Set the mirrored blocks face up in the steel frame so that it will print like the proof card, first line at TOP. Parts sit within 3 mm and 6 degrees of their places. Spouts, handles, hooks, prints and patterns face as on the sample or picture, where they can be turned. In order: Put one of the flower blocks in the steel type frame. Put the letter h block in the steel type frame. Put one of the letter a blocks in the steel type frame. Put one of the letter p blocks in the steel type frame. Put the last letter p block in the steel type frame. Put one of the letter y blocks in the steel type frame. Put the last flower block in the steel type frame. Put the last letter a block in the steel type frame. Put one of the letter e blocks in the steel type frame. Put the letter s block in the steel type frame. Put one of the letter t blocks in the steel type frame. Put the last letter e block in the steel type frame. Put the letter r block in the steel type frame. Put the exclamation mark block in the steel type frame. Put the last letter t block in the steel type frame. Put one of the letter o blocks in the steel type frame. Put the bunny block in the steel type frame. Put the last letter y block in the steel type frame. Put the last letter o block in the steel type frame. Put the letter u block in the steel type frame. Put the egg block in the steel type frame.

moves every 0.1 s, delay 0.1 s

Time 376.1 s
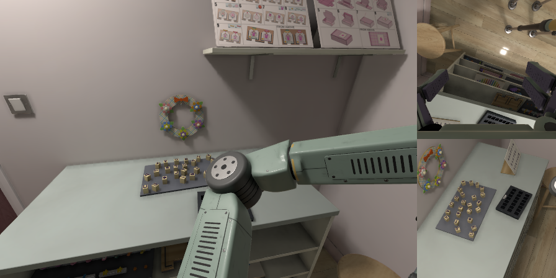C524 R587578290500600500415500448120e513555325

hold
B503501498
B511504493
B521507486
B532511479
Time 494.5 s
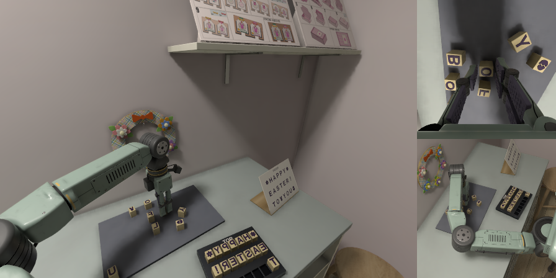C524 R458619370500600500566500425031e416567290

hold
hold
hold
hold
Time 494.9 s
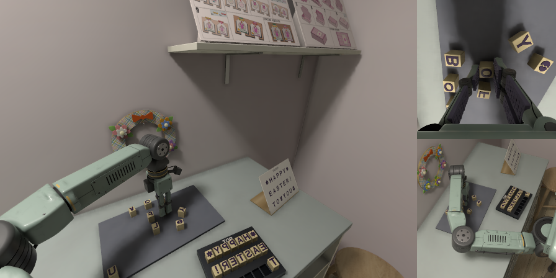C524 R458619370500600500566500425024e416567290

hold
R500498500
R500490500
R502480499
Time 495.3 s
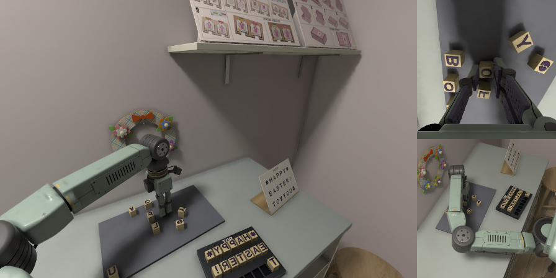C524 R458619370500600500566500425023e416567290

R514473492500501500500
R527472483501503500500
R541477474501505501500
R549486469501505500500
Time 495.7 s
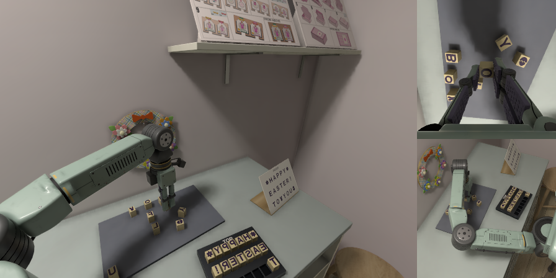C524 R464609366500600501565501424023e417561290

R553493467500506500500
R553496467500506500500
R554497467501506500500
R555499466501506500500
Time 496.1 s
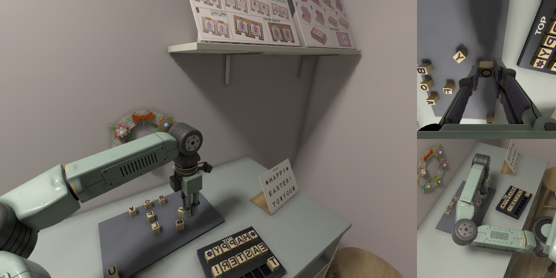C524 R484605354498600503559503419023e420556291

R554500467500506500500
R555502466500506500500
R555504466501506500500e529493526
R554505467501506500500e533507534
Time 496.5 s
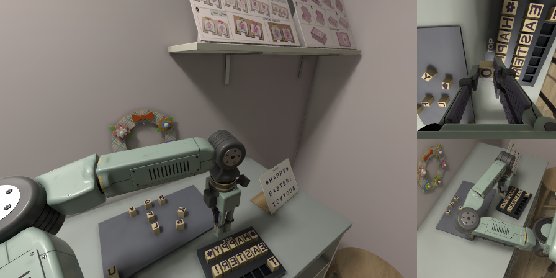C524 R511604337497600505550506414023e429550299

R551507469501505500500e536508534
R546511472500505500500e537500527
R533513479500504500500e529498518
R520512487
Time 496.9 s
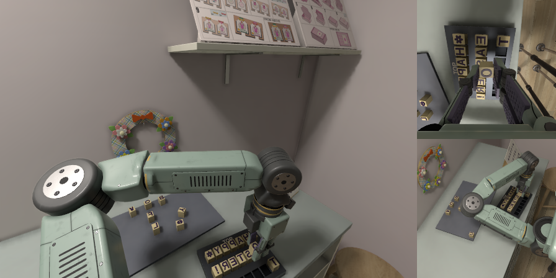C524 R533608323497600507543508410023e445551313

R508508495
hold
R500500500
hold
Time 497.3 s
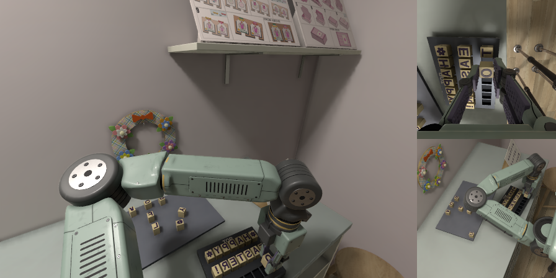C524 R538611320497600507541507409023e449551315

R500501501
R500506501
R500510500500501500500
R500512500
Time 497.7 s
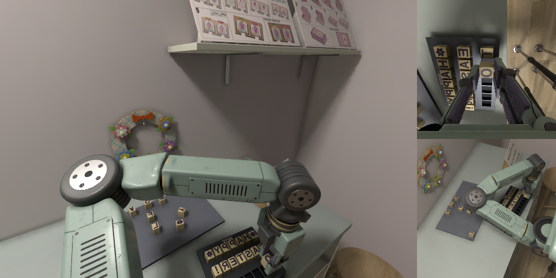C524 R538613320497600507541507409023e449552316

R500511500
R500510500
R500509500
R500508501497500499500
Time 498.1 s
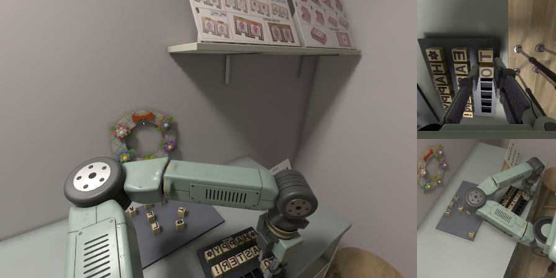C524 R538617320497600507540507409023e449554317

R499506502493500497500
R499504502
hold
R500500500500500500500
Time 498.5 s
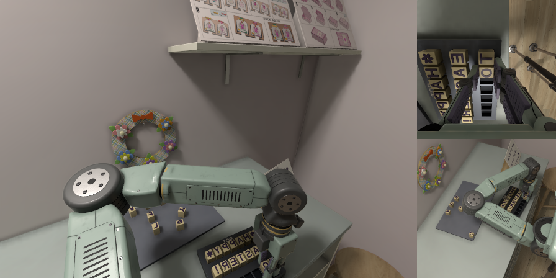C524 R538620321500600500541500409023e447558317

hold
R500500500500500500510
R500500500500500500507
hold
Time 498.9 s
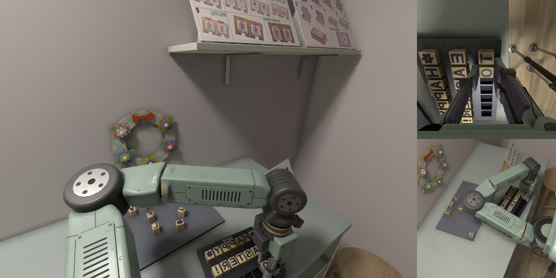C524 R538620321500600500541500409025e447558317

hold
R500498500
R500491500
R497483502
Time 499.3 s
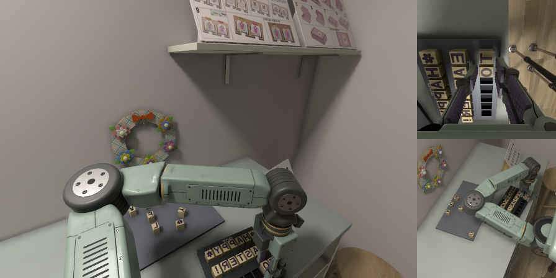C524 R538619321500600500541500409031e447558317

R481480508500498500500
R464482516500497500500
R453487521500497500500
R449491523500497500500
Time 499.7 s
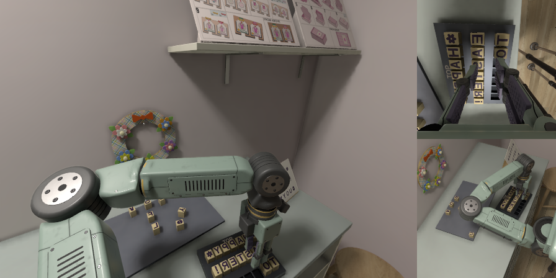C524 R527611326500600500543500410031e440556311

R446494524500496501500e465512472
R445495525500496501500
R446497524500497500500
R445498525500496501500
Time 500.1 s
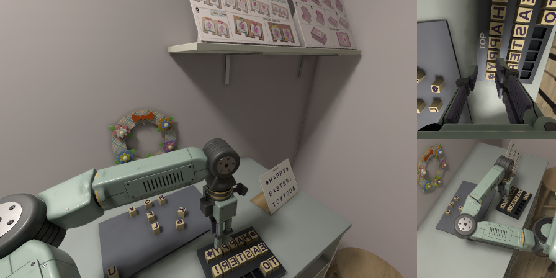C524 R506608335500600500547500412031e424560299

R447499524500496501500
R447499525500496501500e485492473
R446500524500496501500e489488475
R445500525501496501500
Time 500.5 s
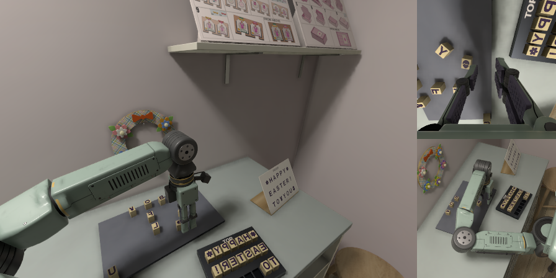C524 R479607347500600500553499415031e415562287

R445502525501497501500
R446503524500497501500
R447503524500496500500
R447505524501496500500
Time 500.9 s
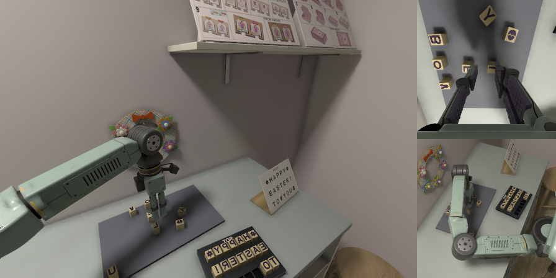C524 R455608358500600499558499418031e412562280

R449507524501496501500
R456508521
R469510515500498501500
R482510509
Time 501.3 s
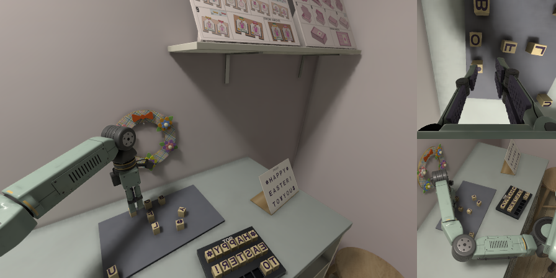C524 R434611367501600500562499421031e411565281

R492506505
R498502502
hold
hold
R501506500
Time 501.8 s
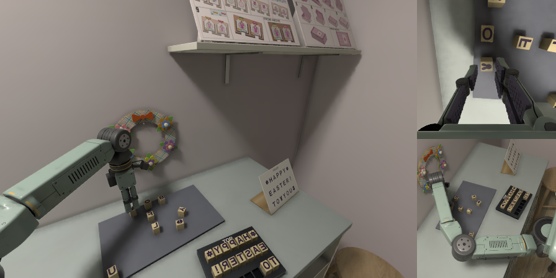C524 R430613369500600500562500422031e411566282

R501512500501499500500
R500514500
R500512500
R501507500
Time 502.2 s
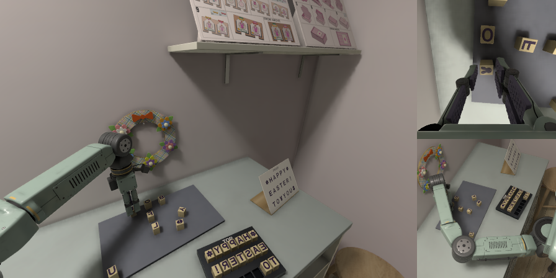C524 R430617369500600501563500422031e410568281

R500503500500500500469
hold
R500500501
hold
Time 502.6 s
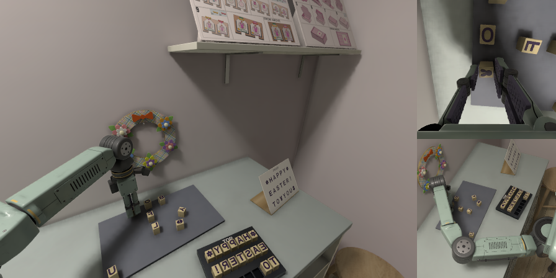C524 R430619369500600500563500422026e410569281

hold
hold
R500498499
R500491500
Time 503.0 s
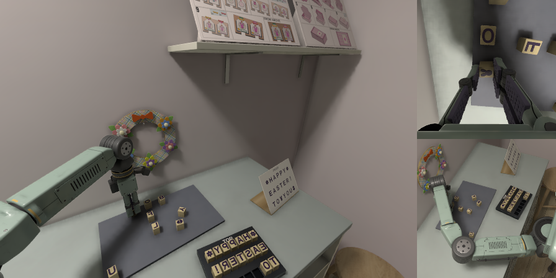C524 R430619369500600501563500422024e410569281

R502482499
R513475494500501500500
R525472487500502501500
R539477481500503501500
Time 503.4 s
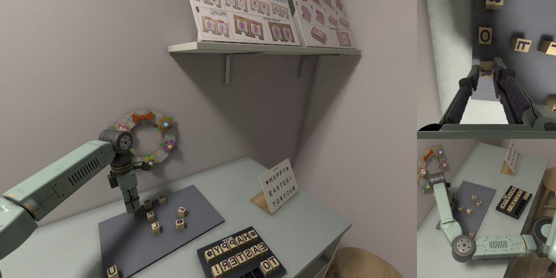C524 R433612368500600501562500422023e411566281

R548487476500504500500
R553493473500504500500
R552494473500503500500
R553496473501504500500
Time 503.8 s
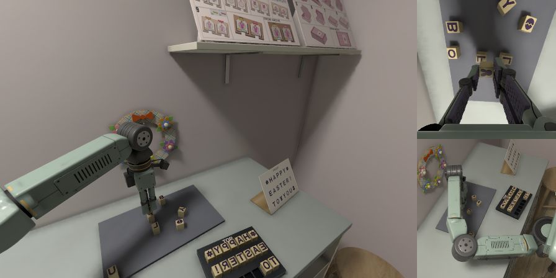C524 R452605358498600502558503419023e411560278

R555498473501504499500
R553499474500504499500e507496512
R554499473500504500500e510495517
R554500473500504500500e513492519
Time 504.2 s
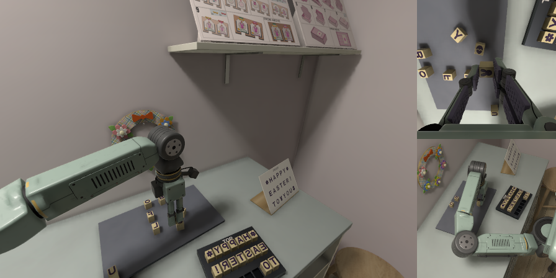C524 R476604346498600504553504415023e414557281

R555501473500504500500
R553502474500503500500
R554503473501504500500
R554504473501504499500e528494531
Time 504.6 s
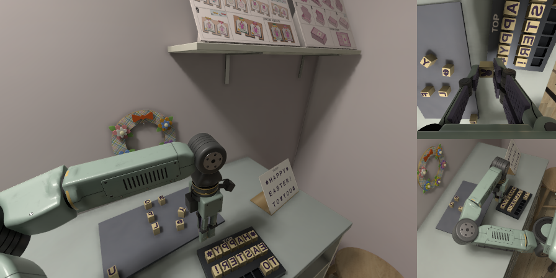C524 R496604336497600505549506413023e421552290

R554505474500504499500e532505538
R551507475500504500500e536503537
R545510478501503500500e536498530
R533511484501502500500e527504524
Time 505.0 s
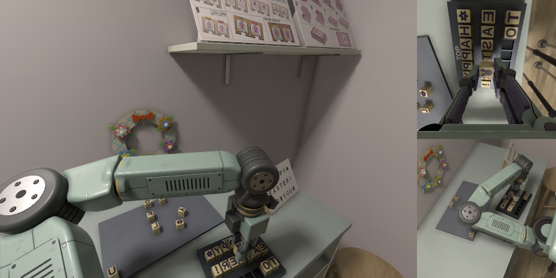C524 R520606324497600506544507410023e435551305

R519511491e516515519
R508507496499501499500e507515511
R503502499e501507504
hold
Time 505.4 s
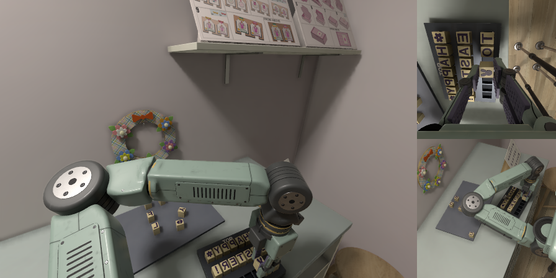C524 R532611317497600507541508409023e444554313

hold
R499506500
R499511500
R500512500
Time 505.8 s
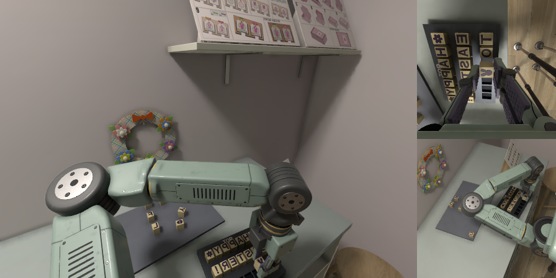C524 R532612317497600507541507409023e444555314

R500512500
R500511500
R500509501
R500507501497500498500
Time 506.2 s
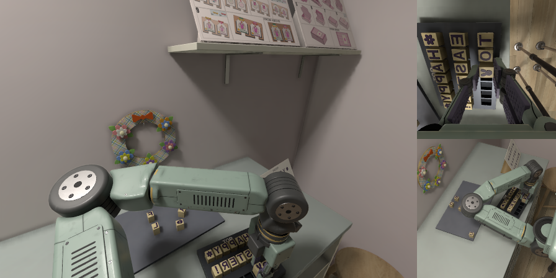C524 R532617318497600507541507409023e444557315

R499506502494500497500
R499503502495500498500
R500501501498500499500
hold
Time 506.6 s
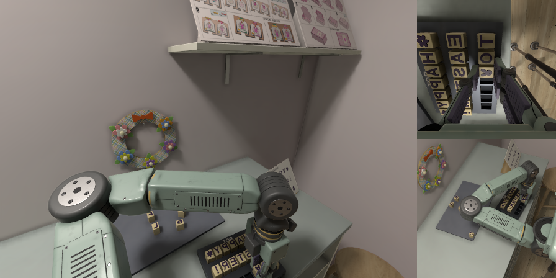C524 R532620318500600500541500409023e442561315

hold
R500500500500500500510
R500500500500500500507
hold
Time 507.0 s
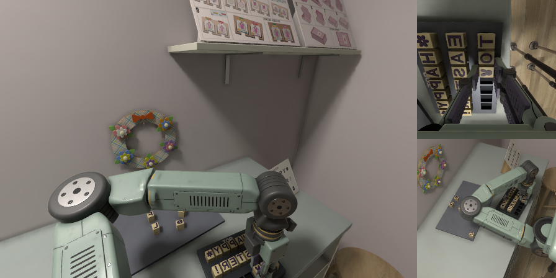C524 R532620318500600500541500409027e442561315

hold
R500495500
R499485501500501500500
R492479507500509500500
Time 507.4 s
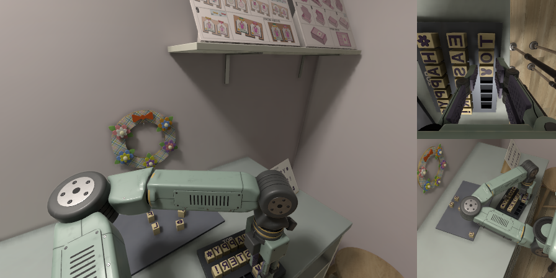C524 R532618318500600500541500409031e442561314

R480480517500523500500
R470484526500534500500
R466488531500539500500e477508484
R464493532500541500500e480501482
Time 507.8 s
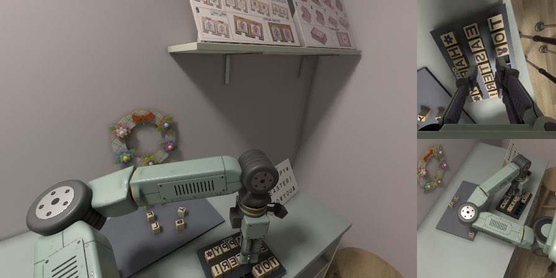C524 R522610327501600500503500400031e436563311

R465495531500541501500e481497482
R464497532500543501500e483492481
R464499532501542500500e486496484
R463499533501543500500e488503488
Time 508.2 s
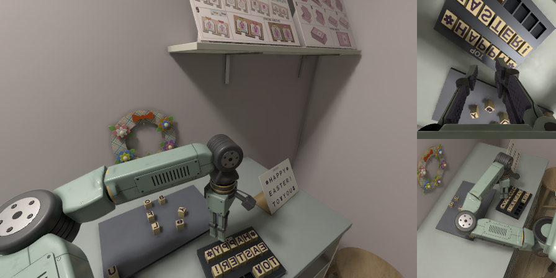C524 R506608341500600500444500417031e427562303

R465501531500542500500e491501490
R465502531501542501500e493504493
R465503531501541500500e495498493
R466505530500540500500e496499495
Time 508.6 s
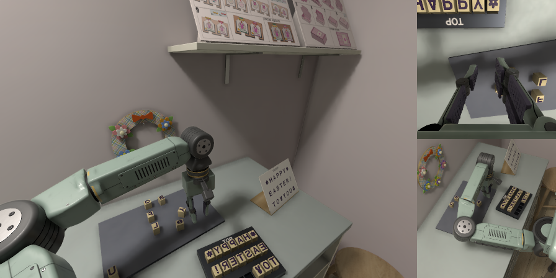C524 R492608353500600500408500460031e423563298

R467507529501539501500e497507499
R473510524501532501500
R482512517501522500500
R491509509501513500500
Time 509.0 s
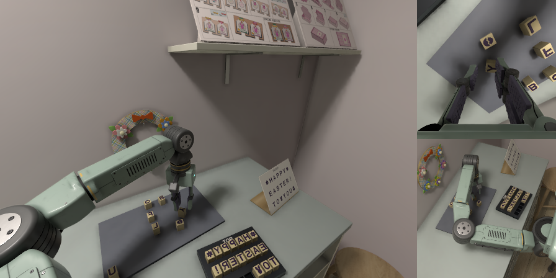C524 R477612366500600499402501518031e421566297

R497504503
R500501500
hold
hold
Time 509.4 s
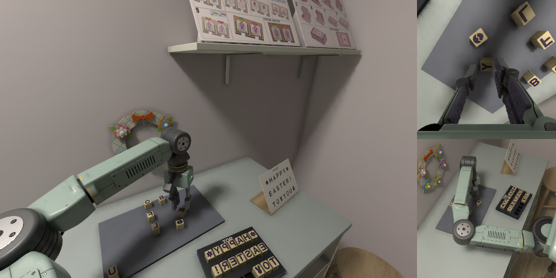C524 R476613368500600500403500526031e421568297

R500507500
R500513500
R500514500
R500511500
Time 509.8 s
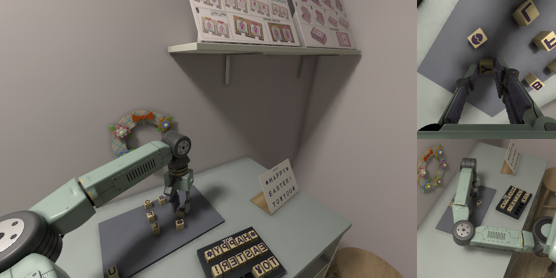C524 R476617368500600500403500526031e421569297

R500506500
R500503500500500500469
hold
hold
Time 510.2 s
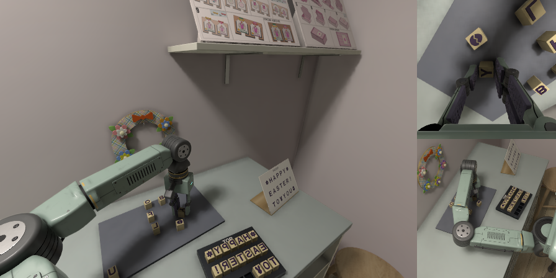C524 R476620368500600500403500526028e420571297

hold
hold
hold
R500498500
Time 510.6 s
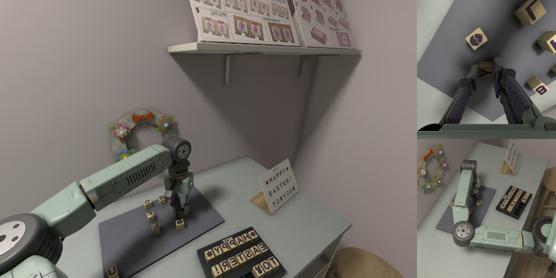C524 R476620368500600500403500526024e420571297

R500491500
R501482499500499500500
R507474493500491500500
R515471485500482500500
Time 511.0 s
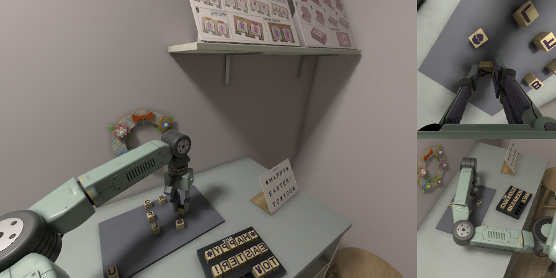C524 R476614367500600500403500523023e421569297

R522477477501473501500
R528486472501465500500
R529493470501463499500
R529495469501462499500
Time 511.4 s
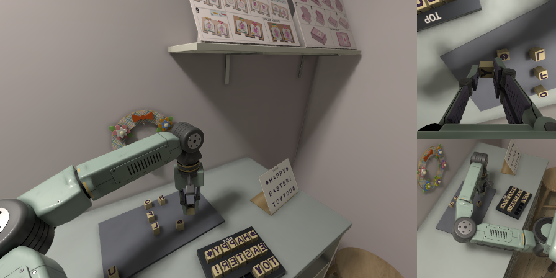C524 R487605357499600502402500479023e421560295

R530497469500462499500
R531498469501462499500
R530499469501462499500e507489502
R530500469501461498500e507497507
